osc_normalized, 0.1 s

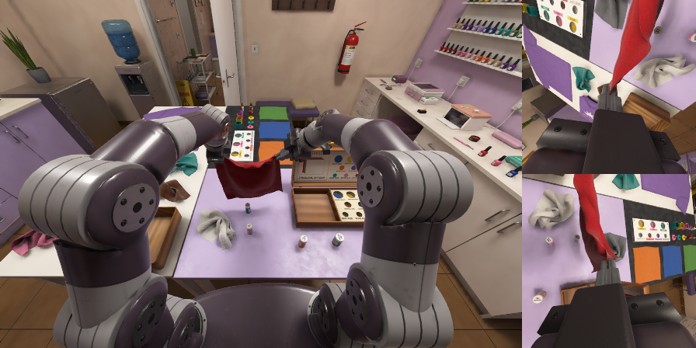R 512 -110 1133, 41 46 -78, 88 1 47, 2. L 508 122 1139, 46 17 -87, -89 0 -46, 2. Base. Camera 23 -5 1539, 70 -4 -71, -6 -100 0

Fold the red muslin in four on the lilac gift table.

[-0.001, -0.014, 0.004, 0.000, 0.000, 0.000, 0.94, -0.004, 0.010, -0.001, 0.000, 0.000, 0.000, 1.00, 0.000, 0.000, 0.000]
